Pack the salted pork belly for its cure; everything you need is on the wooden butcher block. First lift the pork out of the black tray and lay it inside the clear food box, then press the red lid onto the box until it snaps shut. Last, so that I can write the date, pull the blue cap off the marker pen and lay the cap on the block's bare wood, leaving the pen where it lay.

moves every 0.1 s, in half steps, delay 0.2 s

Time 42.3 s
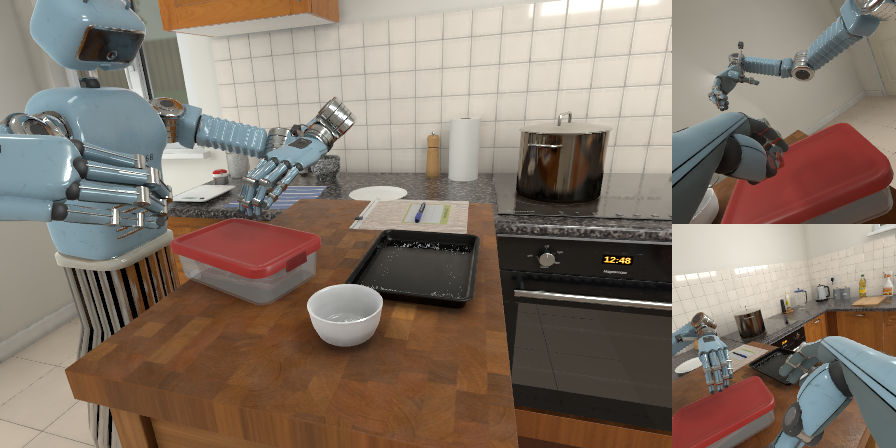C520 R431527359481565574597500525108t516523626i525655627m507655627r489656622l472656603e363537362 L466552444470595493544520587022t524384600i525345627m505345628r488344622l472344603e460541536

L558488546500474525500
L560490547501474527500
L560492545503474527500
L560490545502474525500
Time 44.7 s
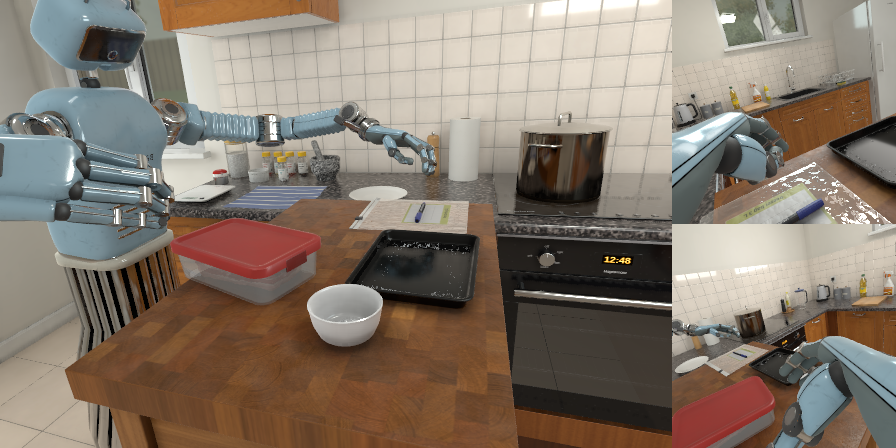C520 R431527359481565574597500525108t516523626i525655627m507655627r489656622l472656603e363537362 L540558503495589454414519547022t524384600i525345627m505346628r488344622l472344603e444533577

L520540521509478490500
L513532514506484494500
L507520508
hold
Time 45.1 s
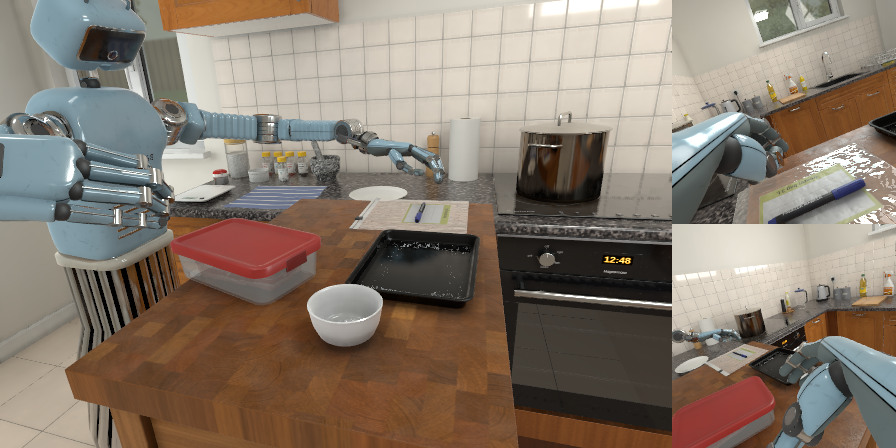C520 R431527359481565574597500525108t516523626i525655627m507655627r489656622l472656603e363537362 L546566508509591460408523533022t524384600i525345627m505346628r488344622l472344603e443533578

hold
hold
Lt500502502
Lt498514514r500510503l500502502
Lt496534524r499540502l501522513
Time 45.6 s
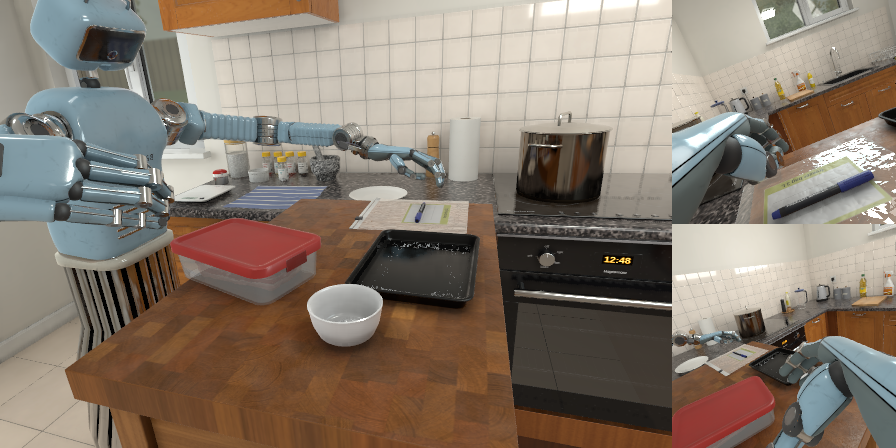C520 R431527359481565574597500525108t516523626i525655627m507655627r489656622l472656603e363537362 L547569509512592462408524529022t524384600i525345627m505346628r488344622l472344603e443534578

Lt493577525i501500500m501499499r500576481l506567511
Lt495571515r502575455l508587478
Lt497549503r501546452l505564447
Lt499526496m501500500l502525455
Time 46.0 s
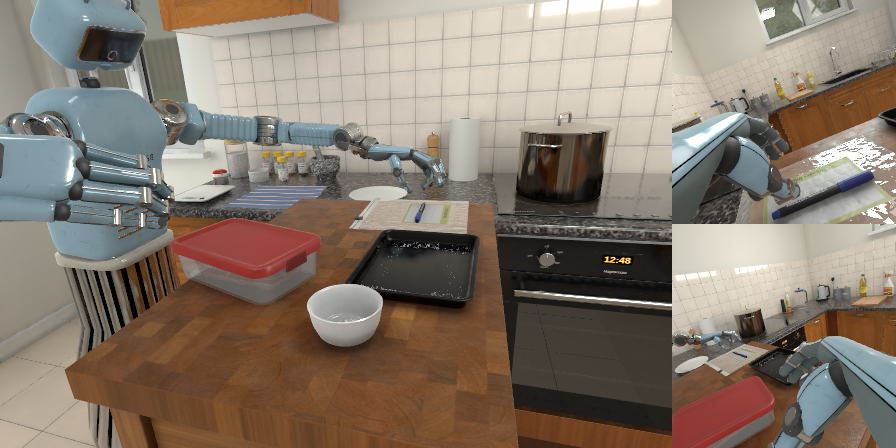C520 R431527359481565574597500525108t516523626i525655627m507655627r489656622l472656603e363537362 L547569509512592462408524529090t517452631i526345627m506345627r488422603l478415612e443534578

Lr501503490l500503478
Lr501501497l502500497
Lt497497500i500505501m500508502l502500500
Lt495493502i500508503
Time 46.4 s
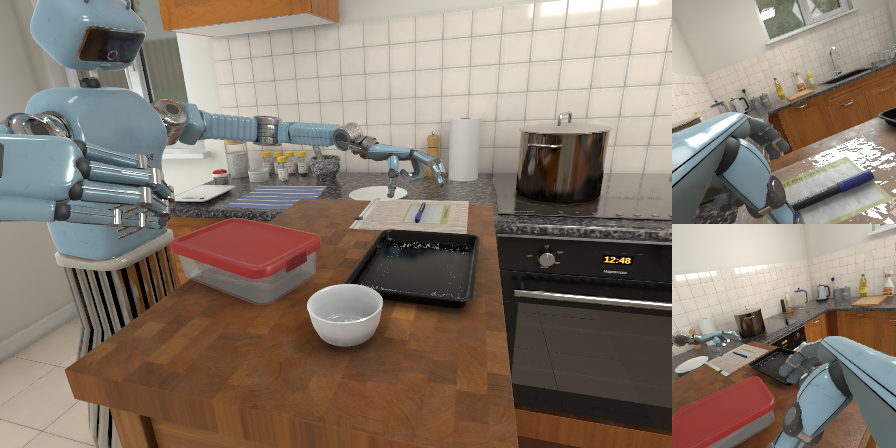C520 R431527359481565574597500525108t516523626i525655627m507655627r489656622l472656603e363537362 L547569509512592462408524529108t516477627i526345627m507345627r490437573l479440566e443534578

Lt496490502m500508502
Lt496490501i500505501m500508501
Lt498488501i500503500m500508501
Lt499489501i500502500m500507501
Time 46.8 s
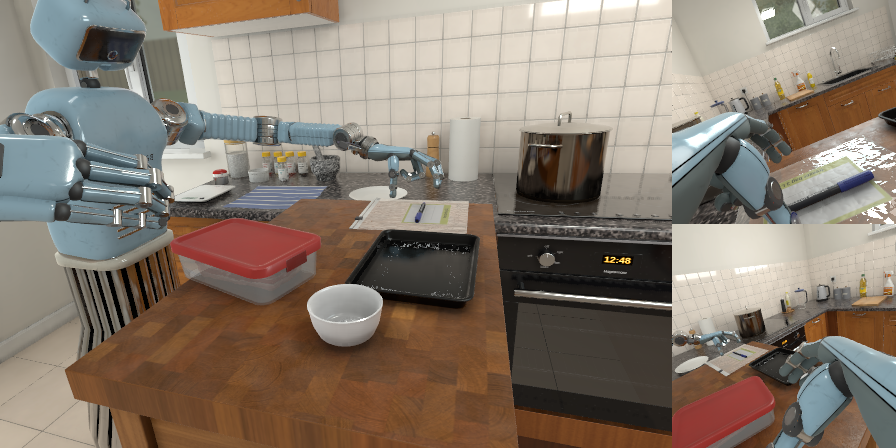C520 R431527359481565574597500525108t516523626i525655627m507655627r489656622l472656603e363537362 L547569509512592462408524530096t511466629i526353630m507355630r491437573l480440567e443534578

Lt501491501i500503500m500505500
Lt501491501
Lt502488500i500503500m500502499
Lt502488500i500502500m500502499
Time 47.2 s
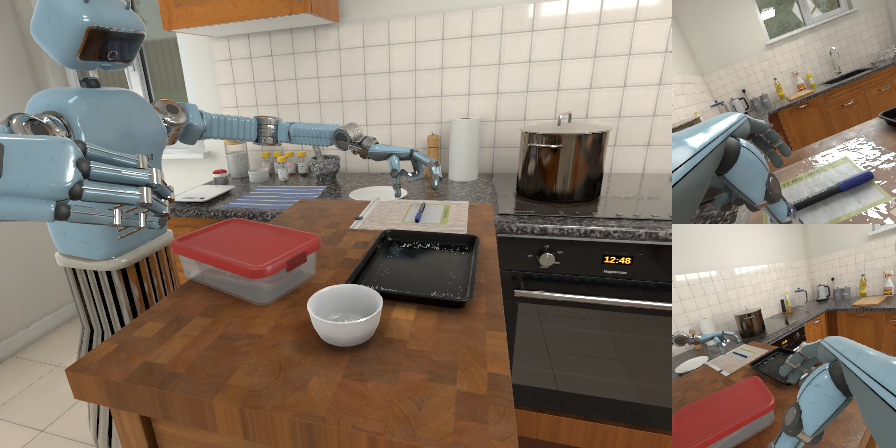C520 R431527359481565574597500525108t516523626i525655627m507655627r489656622l472656603e363537362 L547569509512592462408524530080t511456630i526356630m507362630r491437573l480440567e443534578

Lt502488500i500502500m500502499
Lt502488500i500502500m500502499
Lt502488499i500502500m500502499
Lt502488498m500502499
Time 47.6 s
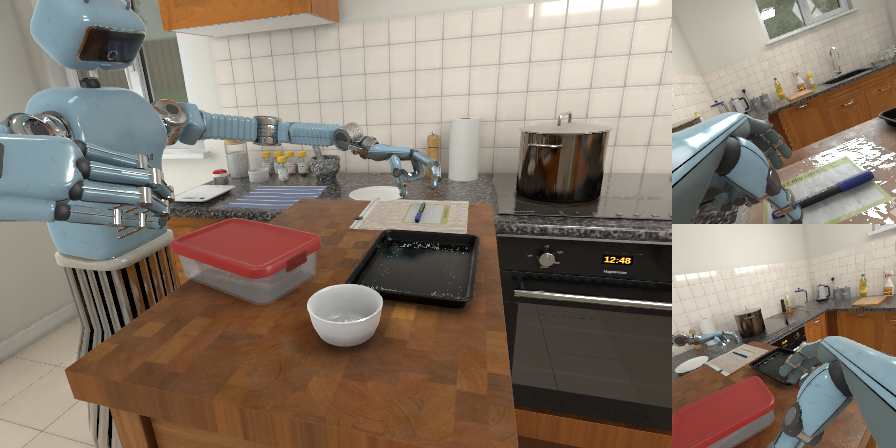C520 R431527359481565574597500525108t516523626i525655627m507655627r489656622l472656603e363537362 L547569509512592462408524530062t513441630i526359630m507365629r491437573l480440567e443534578

Lt502488497i500502499m500502499
Lt502488497
Lt502488497i500502500
Lt502489497i500503500
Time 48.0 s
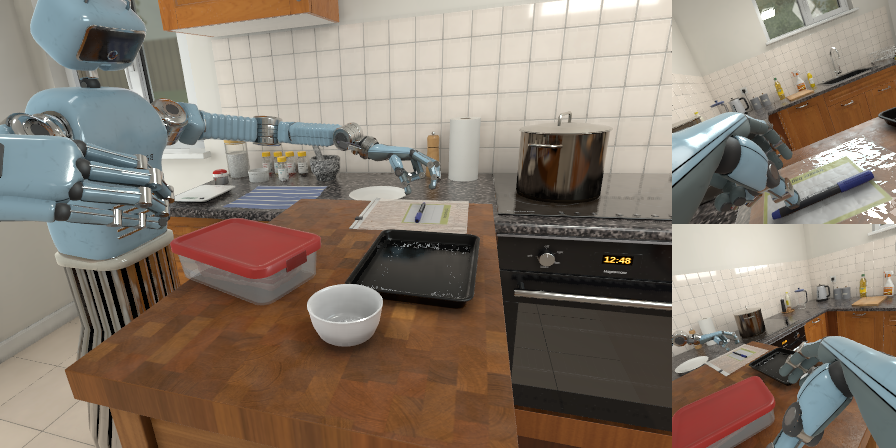C520 R431527359481565574597500525108t516523626i525655627m507655627r489656622l472656603e363537362 L547569509512592462408524530043t516424627i526362629m507368627r491437573l480440567e443534578

Lt502490497
Lt502491496
Li499502499
Lt499500500
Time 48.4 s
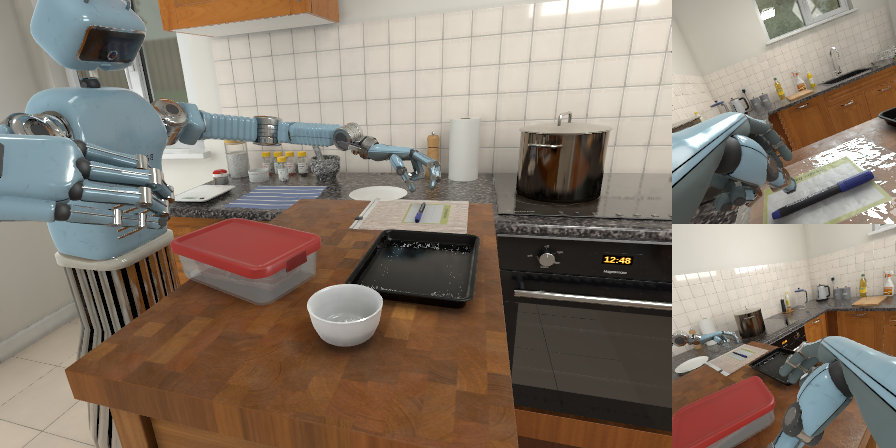C520 R431527359481565574597500525108t516523626i525655627m507655627r489656622l472656603e363537362 L547569509512592462408524530028t518411623i525365629m507368627r491437573l480440567e443534578

Lt499501501i500502499
Li500502499
Lt501499500
Lt501497499
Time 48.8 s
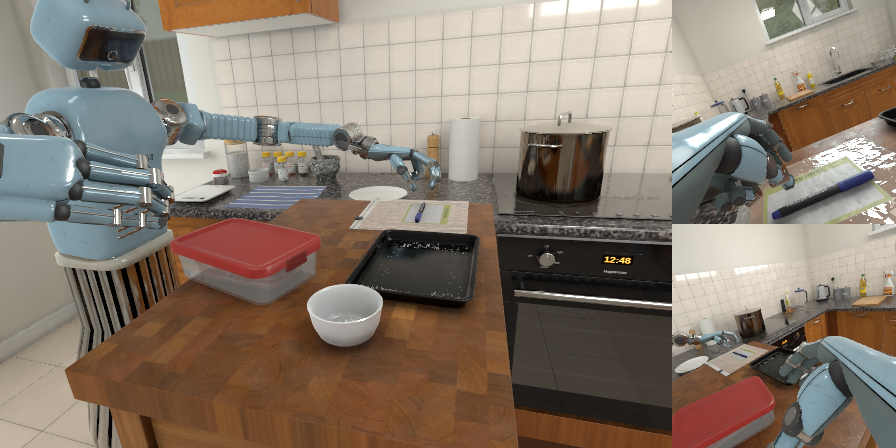C520 R431527359481565574597500525108t516523626i525655627m507655627r489656622l472656603e363537362 L547569509512592462408524530025t518410622i525367628m507368627r491437573l480440567e443534578

L499504498506498498500t500499500
L501512497514498497500t500501500
L501520496520496497500t500501500
L502526493528494497500t500499499
L502530493530494496500t500501501
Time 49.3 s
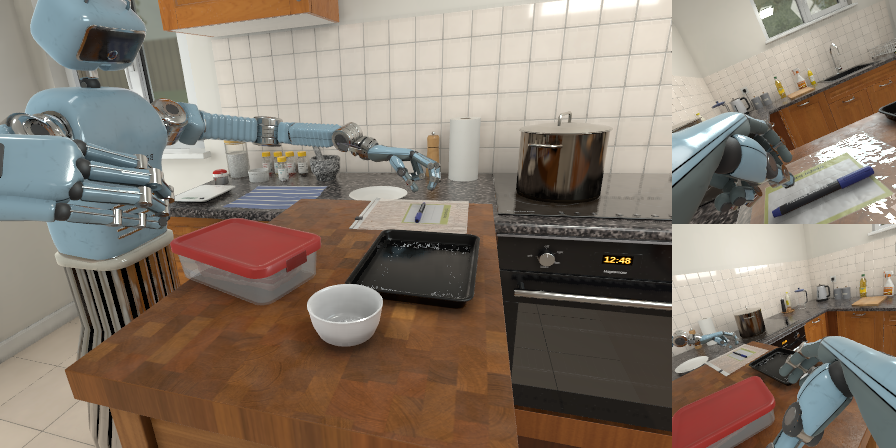C520 R431527359481565574597500525108t516523626i525655627m507655627r489656622l472656603e363537362 L547571509513594468407523530025t518409622i525368627m507368627r491437573l480440567e444535577

L503532495527496497500
L501532496518498498500t500501501
L499532498t500498499
L498526501502500499500t500499499
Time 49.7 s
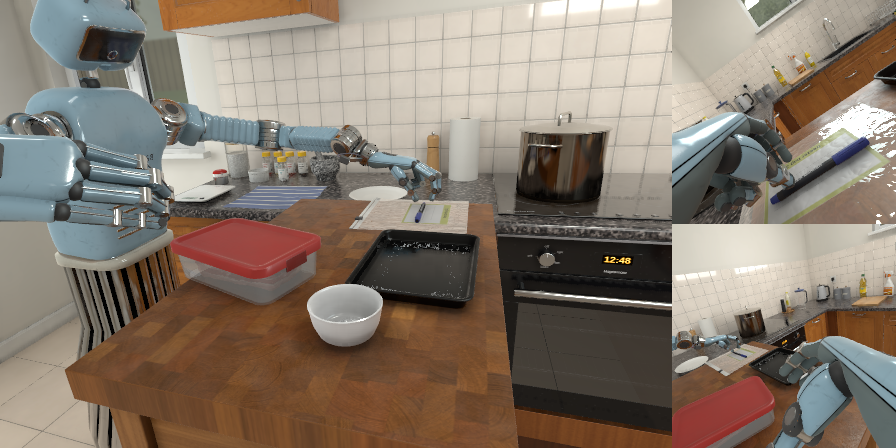C520 R431527359481565574597500525108t516523626i525655627m507655627r489656622l472656603e363537362 L548578509516598489407519531025t518410623i525368627m507368627r491437573l480440567e446538573

Lt500501500
Lt500501501
L500502500t500501501
hold
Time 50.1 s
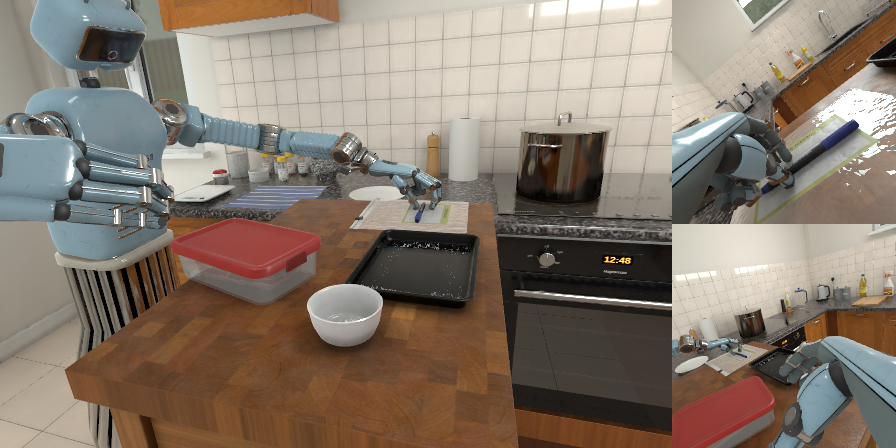C520 R431527359481565574597500525108t516523626i525655627m507655627r489656622l472656603e363537362 L548582509517598491407519531024t518409622i525368627m507368627r491437573l480440567e446540572

Lt500498499i500506500m500506500
Lt500498499i502508501m500507500
Lt500499500i502508501m501507500
Lt500501501i502507500m501507500
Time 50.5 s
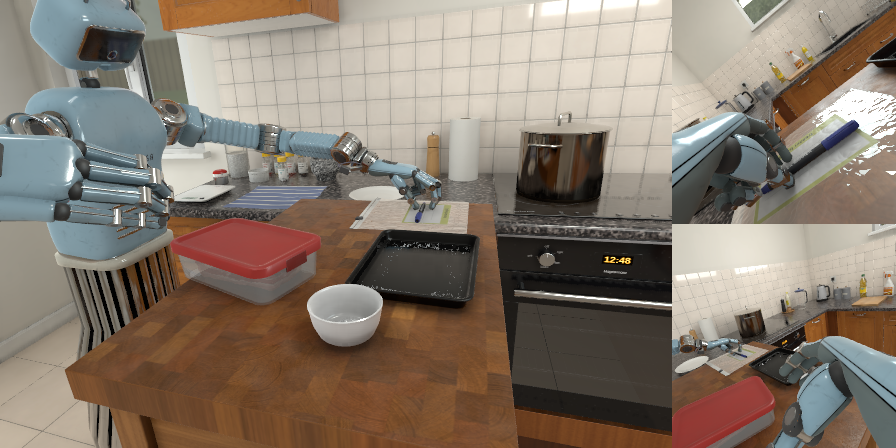C520 R431527359481565574597500525108t516523626i525655627m507655627r489656622l472656603e363537362 L548582509517598491407519531022t518408622i525370627m507369627r491437573l480440567e446540572

Li501508500m501507500
Li501507500m500506500
Li500507499m500506500
Li500507499m500505500
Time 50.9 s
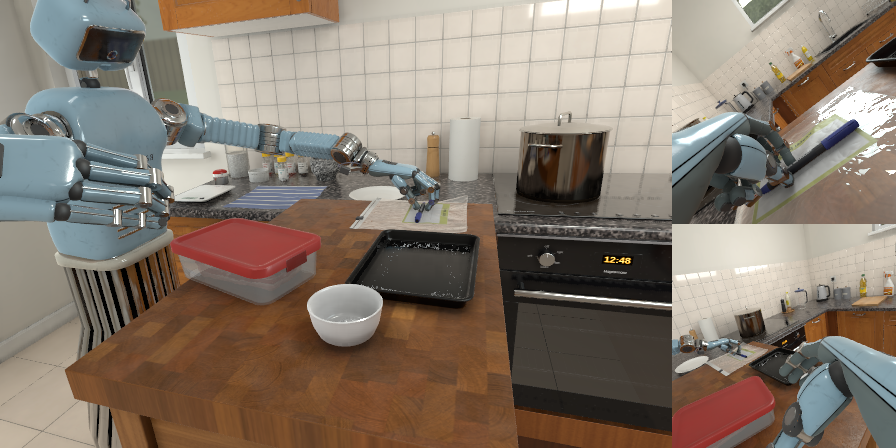C520 R431527359481565574597500525108t516523626i525655627m507655627r489656622l472656603e363537362 L548582509517598491407519531010t518408621i527381628m508380627r491437573l480440567e446540572

Lt500501500i500507499m500505500
Lt500501501i500506500m500505501
Li499506499m499505500
hold
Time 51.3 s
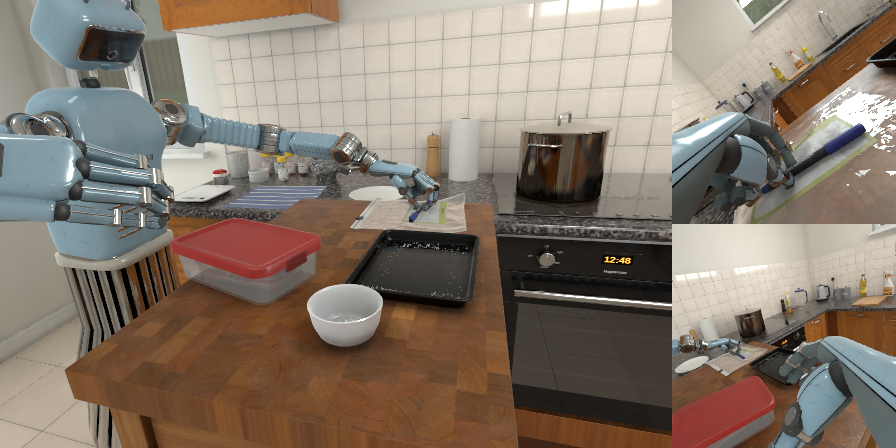C520 R431527359481565574597500525108t516523626i525655627m507655627r489656622l472656603e363537362 L548581509517598490407519531007t518409622i528387627m508384627r491437573l480440567e446540572

Li499504500
hold
L499500503
L499492503
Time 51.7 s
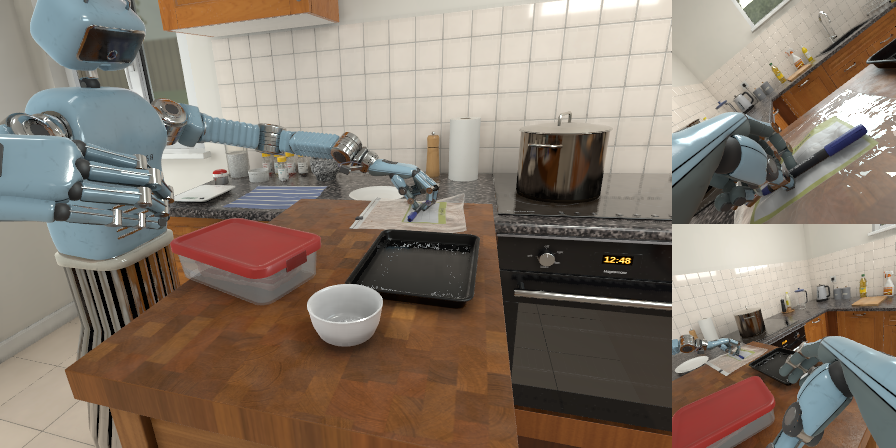C520 R431527359481565574597500525108t516523626i525655627m507655627r489656622l472656603e363537362 L548581509517598490407519531006t518411623i528389627m507387628r491437573l480440567e446540572

L500478500e503480503
L500464500
L500456500
L498456501
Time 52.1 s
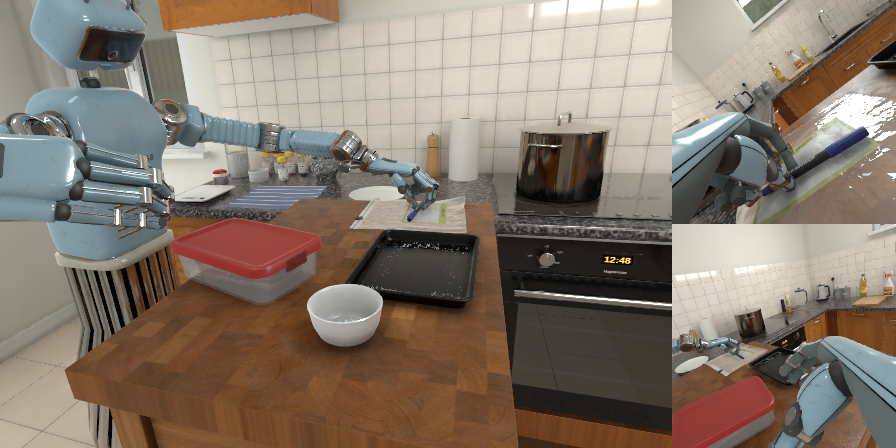C520 R431527359481565574597500525108t516523626i525655627m507655627r489656622l472656603e363537362 L548578509517598491407519531006t518412623i528390628m507387628r491437573l480440567e446537573

L500464500
L500482500
L500496500
hold
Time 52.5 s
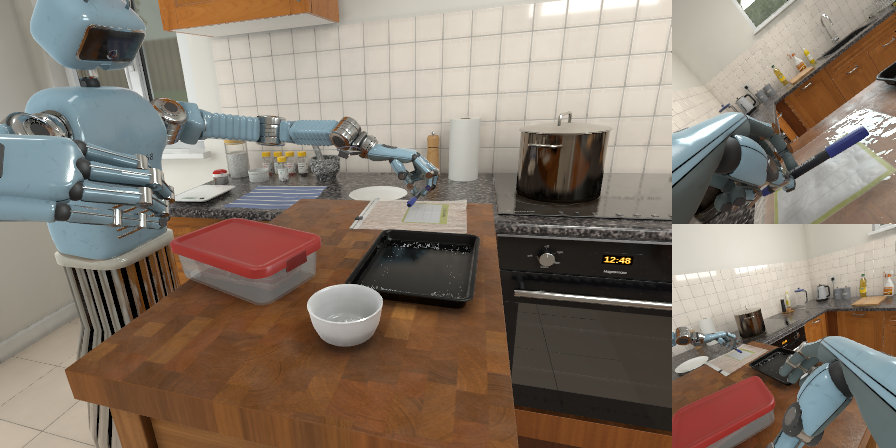C520 R431527359481565574597500525108t516523626i525655627m507655627r489656622l472656603e363537362 L548570509517598491407519531006t518412623i528390628m507387628r491437573l480440567e447533574

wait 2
Rr500499500
Rr499485504l500493505
Rr499436494l503458517
Ri501500500r501415465l508420500
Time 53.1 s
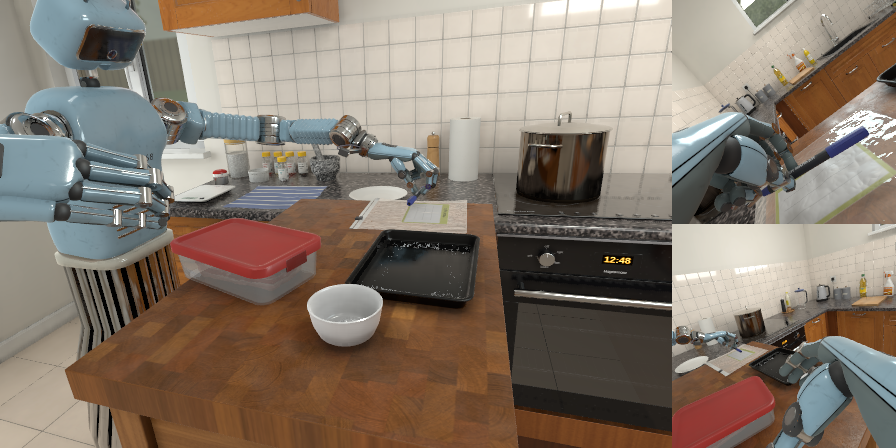C520 R431527359481565574597500525108t516523626i525655627m507655627r489655623l472656603e363537362 L548570509517598491407519531006t518412623i528390628m507387628r491437573l480440567e447533574

Rr503434448l508418460
Rr502473463l503452447
Rl501489462
Rr501499497
